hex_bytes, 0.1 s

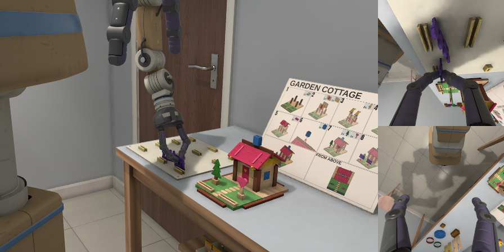R -43 31 436, 0 100 0, 34 0 94, 126, tips 0 -74 146, 0 74 147. L -22 385 1011, 28 85 -45, 85 0 52, 0, tips 0 7 145, 0 -6 146. Base. Camera 417, 1 28 96, 100 -3 0

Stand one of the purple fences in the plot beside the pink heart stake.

800800800800800800000800800800800800800800800800800800800FFF800800800800800800800800800
